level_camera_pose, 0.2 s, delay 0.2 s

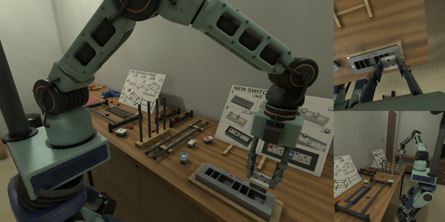R 268 329 355, 0 100 0, 75 0 -66, 45. Base. Camera 445, 0 36 93, 100 -1 0
R567582339500600500575500434045 B500500500

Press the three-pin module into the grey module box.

R567586339500600500575500434034
